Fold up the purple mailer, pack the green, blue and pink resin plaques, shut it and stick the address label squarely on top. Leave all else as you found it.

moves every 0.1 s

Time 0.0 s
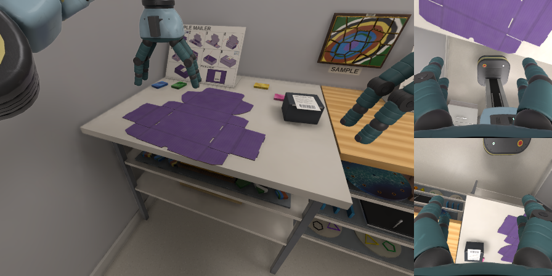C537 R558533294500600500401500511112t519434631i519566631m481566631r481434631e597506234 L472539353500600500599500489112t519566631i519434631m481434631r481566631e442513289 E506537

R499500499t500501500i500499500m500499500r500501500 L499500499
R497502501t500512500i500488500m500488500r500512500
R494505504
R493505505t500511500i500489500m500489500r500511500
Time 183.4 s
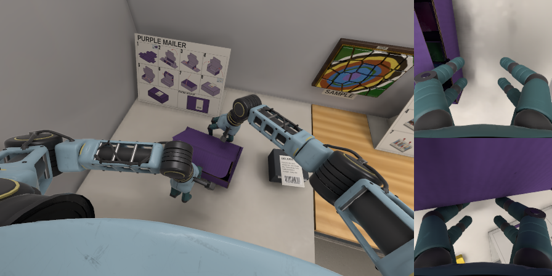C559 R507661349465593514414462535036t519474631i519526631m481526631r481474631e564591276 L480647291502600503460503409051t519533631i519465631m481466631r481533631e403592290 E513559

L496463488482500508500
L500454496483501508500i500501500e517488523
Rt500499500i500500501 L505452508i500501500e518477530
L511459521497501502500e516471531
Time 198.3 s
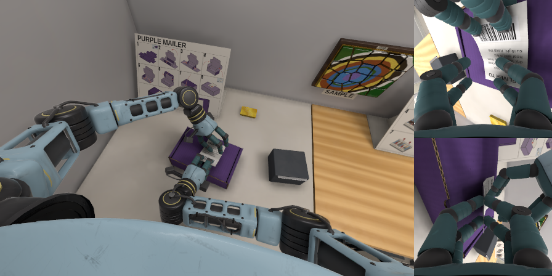C559 R494651313537550579521413545000t518495630i519508630m481507631r481494631e547612253 L505650327549580465435560546034t519525631i519474631m481474631r481526631e417586304 E513559

R502496503t500500499i500500499m500500499r500500499
R501494503t500499499i500502499m500502499r500499499
R502493502t500493500i500507501m500507500r500493500 Lr500502501
R502492502t500481500i500519501m500518500r500481500 Lt499504501r500503501
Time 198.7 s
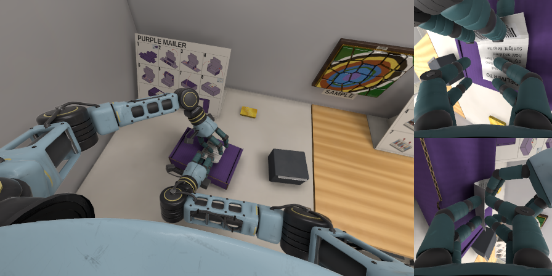C559 R495649314537550578521414546008t518488631i519512630m481512630r481489631e548612254 L505651327549580465435560546032t519523630i519474631m481474631r481523630e418587304 E513559

R502492501t500488500i500509501m500508501r500487500 Lt499505501r500504501
R502493501t500482499i500512500m500512500r500481498 Lt499506501r500505501
R502494501t500487499i500505500r500486498
Rt500489499m500506500r500488498 L500502499t500506501r500506502
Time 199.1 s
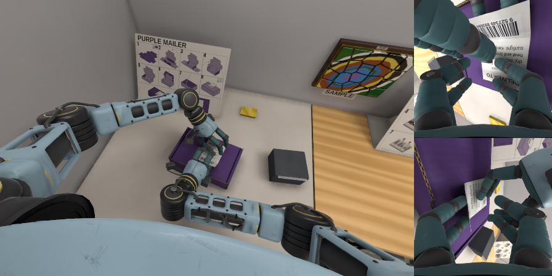C559 R495647315537550578521414546041t518468630i519525631m481525631r481468630e549611255 L505651327549580466435560546034t518524631i519474631m481474631r481523630e418587304 E513559

Rr500494499
Rt500507500i500487497m500486497r500512499 Lt500506501r500507502
Rt500522496i500471489m500470488r500532492
Rt500532490i500460478m500459477r500546482 Lt500507501r500508502
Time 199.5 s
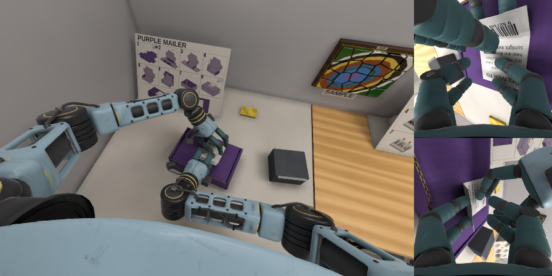C559 R495647315537550578521413545015t518477629i519509626m481508626r481478629e549611255 L505651327549580465435560546033t519524630i519474631m481474631r481523631e418587303 E513559

Rt500525491i500470482m500470482r500538483 Lr500509502
Rt500516495i500487495m500487495r500526489 Lt500509502r500510502
R499496499t500509499i500500503m500498502r500516495 L500504497t500510502r500510501
Rt500503500i500506505m500504504r500509498
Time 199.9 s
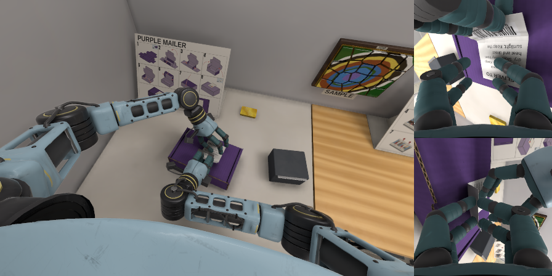C559 R495647315537550578521414546001t518483629i519500624m481500624r481484629e548611255 L505650328549580465435560546033t519524630i519474631m481474631r481524631e418587304 E513559

R499498498t500501500i500502501m500501501r500504499 Lt500511502r500511501
R498499495t500500499i500498497m500498497r500500499
R497500493t500498499i500499497m500499497r500498499
Rt500497499i500502498m500502498r500497499 Lt499510502r500511502
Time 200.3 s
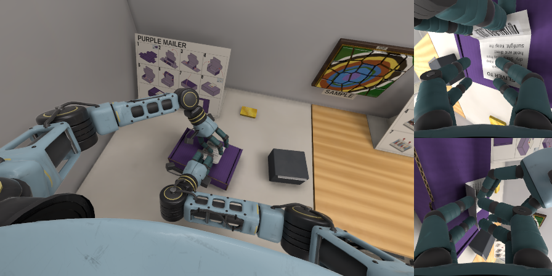C559 R495647315537550578521413545005t518479629i519501622m481500622r481479630e548611255 L505651327549580465435560546035t519526631i519474631m481474631r481525631e418587304 E513559

Rt500488500i500520505m500520505r500489500
Rt500486501i500525507m500525507r500487500
Rt500484502i500524507m500525507r500485501
Rt500487501i500517504m500517504r500488500
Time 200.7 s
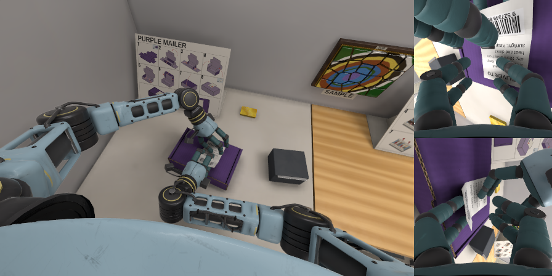C559 R494647314537550578521413545044t518464630i519524629m481524629r481465630e548612255 L505651328549580466435560546036t518527631i519474631m481474631r481526631e418587304 E513559

Rt500490501i500511502m500511502r500491500 Lr500511501
hold
R501500499t500506500i500491499m500491499r500509500 Lt500508501
R498500492t500518498i500476494m500476494r500526496
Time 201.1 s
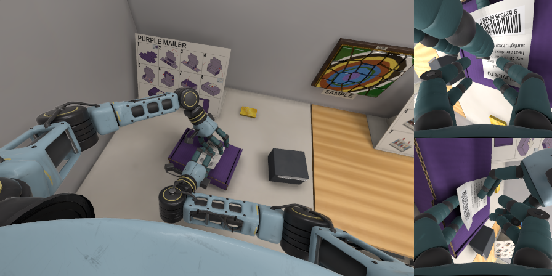C559 R494647314537550578521414545049t518461631i519527630m481527630r481463630e548612255 L505650328549580466435560546036t518527631i519474631m481474631r481526631e418587304 E513559

R496498483t500529494i500463485m500463485r500541488
R496496471t500525494i500468485m500468485r500537487 Lt500508501r500511502
R497494465t500509498i500489496m500489496r500518494
R499494472t500506500i500499504m500499504r500511497 Lt499511502
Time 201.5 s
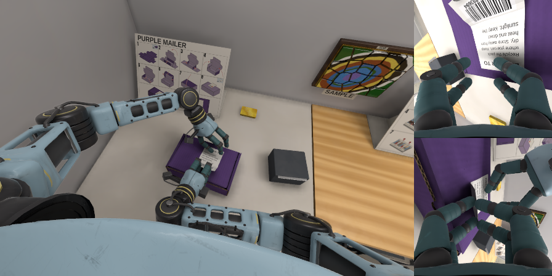C559 R493647306537550578521413545000t518482628i519498620m481498620r481485628e548613251 L505650327549580465434560546032t519523630i519474631m481474631r481527631e418586304 E513559

Rt500501502i500508509m500508509r500505500
R500498493500500500500r500503500 Lt499513502r500503500
R500498497m500504504r500502500 Lt498515502r500494499
Ri500503502m500502502 Lt498516503r500492499
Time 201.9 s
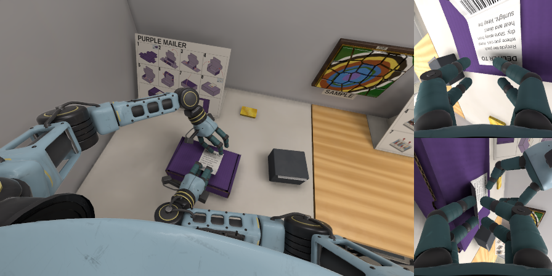C559 R493646304537550579521413545006t518482630i519504627m481504628r481485630e549614250 L505650327549580465434560545031t519522630i519474631m481474631r481531632e418587304 E513559

Rt500500501i500502502m500502502r500501500 Lt498517503r500493499
Rt500501500i500500501m500501501r500501500 Lt498518503
Rt500501499i500499499m500499499r500500499 Lt499518502
Rt500499499i500501499m500501499r500499499 Lt499519502
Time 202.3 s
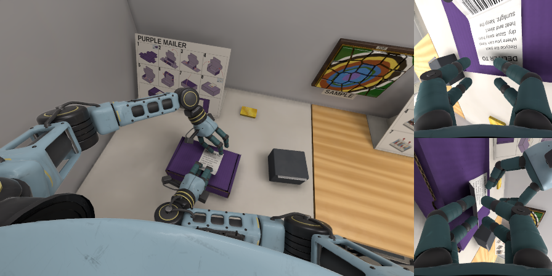C559 R493646304537550579521413545007t518481630i519505628m481505628r481483630e549614250 L505650327549580465434560545032t518523630i519474631m481474631r481527631e418587304 E513559

Rt500496499i500504499m500504499r500496499
Rt500488500i500519502m500519502r500488500 Lt499520502
Rt500478500i500528503m500528503r500478500
Rt500478500i500526503m500525503r500477500 Lt499520502
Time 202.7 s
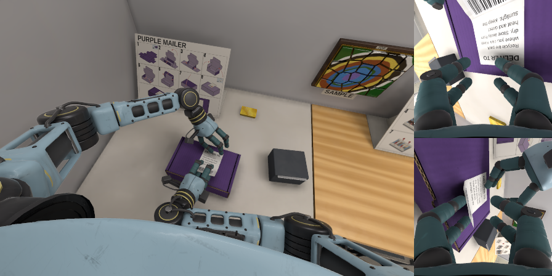C559 R493646304537550579521413545043t518464631i519524630m481524630r481467631e548614250 L505651327549580465434560545035t518525631i519474631m481474631r481526631e418587304 E513559

Rt500482499m500517501r500481499
Rt500489499i500509501r500488499
Rt500498500i500497500m500497500r500498500
Rt500511501i500484498m500484498r500516500
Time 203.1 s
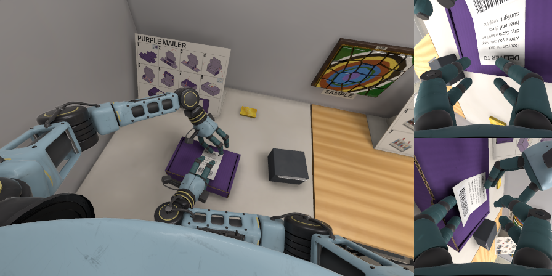C559 R493646304537550579521413545063t518454630i519533631m481533631r481454630e548614251 L505650328549580465434560545035t518526631i519474631m481474631r481526631e418587304 E513559

Rt500523499i500470492m500470492r500534496
R500500499t500532494i500465485m500465486r500546487
Rt500499500i500516502m500516502r500495501 Lt500518501
hold
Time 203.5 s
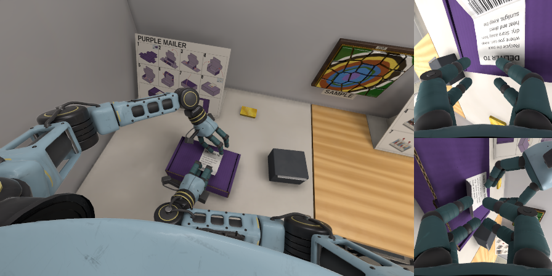C559 R493646304537550579521413545025t518473630i519515627m481515627r481483628e549614251 L505650328549580465434560546036t518526631i519474631m481474631r481526631e418587304 E513559

Ri500530507m500530507
Rr500484502
Rt500499500r500488500
Rr500491500 Lt501516501
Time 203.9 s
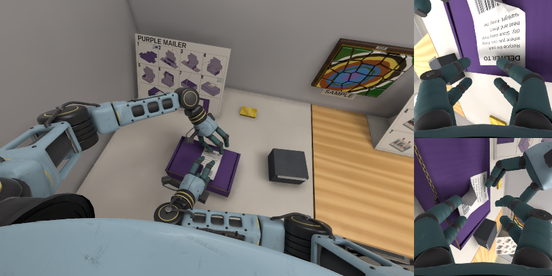C559 R493646304537550578521413545059t519461631i519536631m481536631r481463631e549614251 L505650328549580465434560546037t518527631i519474631m481474631r481526631e418587304 E513559

Rt500501500r500493499
Rr500498500
Lt501516501
Rt500503500
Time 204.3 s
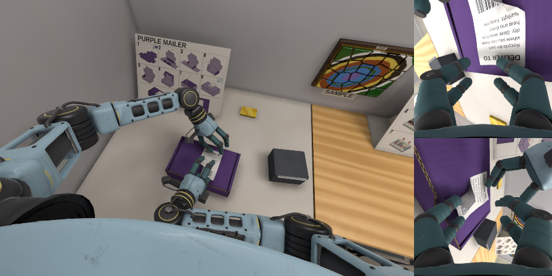C559 R493646304537550578521413545060t519461631i519537631m481537631r481461631e549614250 L505650328549580465435560546036t518527631i519474631m481474631r481526631e418587304 E513559

Rr500499500 Lt501515501
Rt500504500
Rr500499500
Rt500504500r500499500
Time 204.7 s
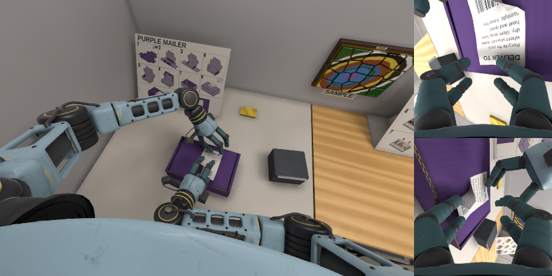C559 R493646304537550578521413545059t519462631i519537631m481537631r481462631e548614250 L505650328549580466435560546036t519527631i519474631m481474631r481526631e418587304 E513559

Rt500504500r500499500
R500500499t500497500i500508500m500507500r500492500
R498499493t500495500r500490500e498505489 Lt501515502
R496498485t500494500i500506500r500489500e495508480
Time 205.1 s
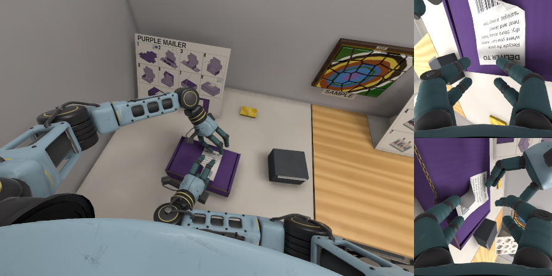C559 R493646303537550578521413545068t519459631i519542631m481542631r481457631e548614249 L505650328549580465435560546036t519526631i519474631m481474631r481526631e418587304 E513559

R495495474t500496500m500503500e495511470 Lt501514502
R496494471t500498500r500499500e495510468 Lt500515502
R498495478r500501500e497507475
R499498488r500503500
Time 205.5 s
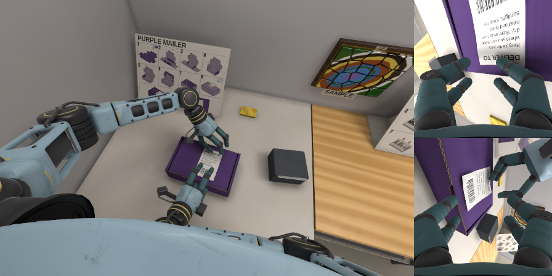C559 R492644295537550578521414545071t519456631i519543631m481543631r481454631e547617240 L505650328549580466435560546036t518527631i519474631m481474631r481526631e418587304 E513559

Lt500514501
hold
hold
R503500497 L499503499t501515501i500498500m500499500r500501500
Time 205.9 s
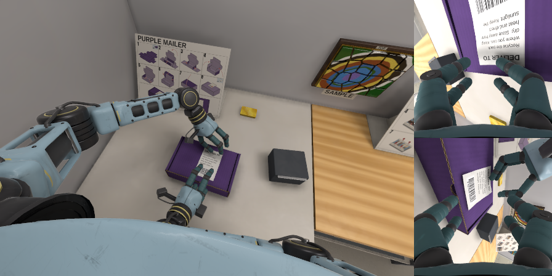C559 R492644294537550578521413545071t519456631i519543631m481543631r481456631e547617239 L505650328549580465434560546036t518526631i519474631m481474631r481526631e418587304 E513559

R518499485502498499500e520506482 L500494499t501516501m500498500r500502500
R536499472505496498500e538508462 L499485498501499501500
R550498461507495497500e553507445 L495485495505493508500t500515501
R556497456508495497500e558499437 L491490491509485517500t500507500
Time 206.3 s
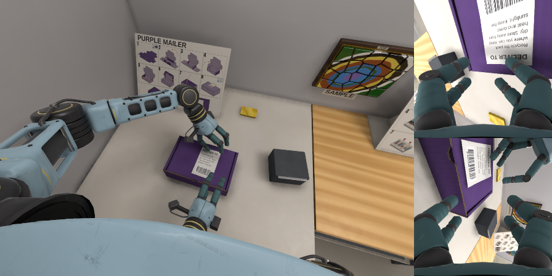C559 R503644285534546582518411542071t519456631i519544631m481544631r481456631e557619228 L504647327546583469430556545053t519542632i519473631m481472631r481528631e416585304 E513559

R558497454508495497500e559491437 L487496488512480523500t500493500
R555497457508495496500e557484449 L487500486514479527500t500487499
R539498470 L490506483517484532500t500488499
R521499484504499498500 L495511482519491536500
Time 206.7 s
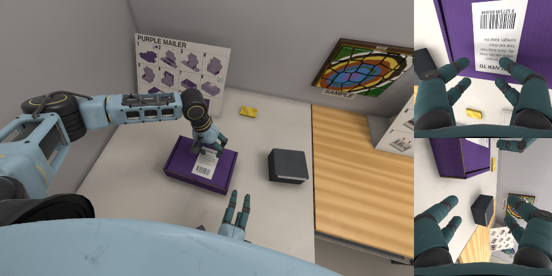C559 R518643274530539587513408537071t519456631i519544631m481544631r481456631e575616212 L500648323521597492409523534041t519530631i519472631m481472631r481528631e415580307 E513559

L498519487515496529500
L499524493
R500500499 L499520497
L498510498
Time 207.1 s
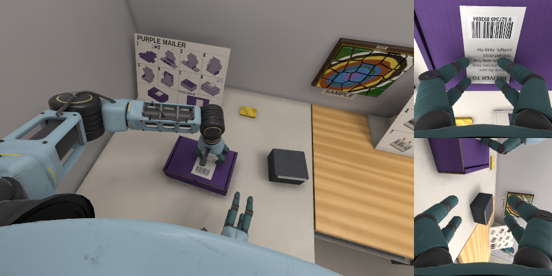C559 R519643273531538587513407535071t519456631i519544631m481544631r481456631e577615211 L499654321501600503406500533040t519529631i519472631m481472631r481528631e424581309 E513559

L498494498
L497484494
L490482472
L483490450
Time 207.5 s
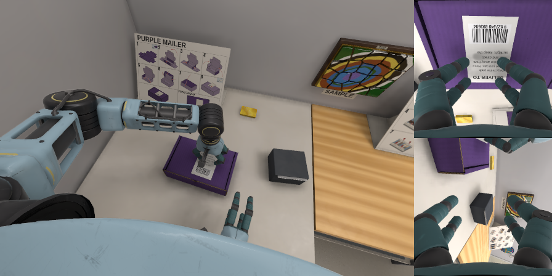C559 R519643273531538587513407535071t519456631i519544631m481544631r481456631e576615210 L497650316501600503406500533040t519529631i519472631m481472631r481528631e423580309 E513559

L483508451
L489521469
L496521488
L500511497
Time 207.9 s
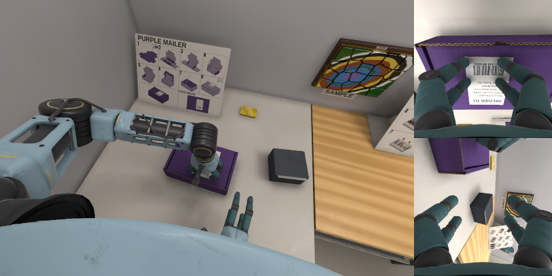C559 R519643273531538587513407535071t519456631i519544631m481544631r481456631e577615211 L494655307501600503406500533040t519529631i519472631m481472631r481528631e419583307 E513559

L500493499
L497481502499500499500t499506500i500493500m500493500r500506500e493489503
L480469512497500493500t499509500i500491500m500490500r500510500e466478497
L459465523494500487500t500508500r500508500
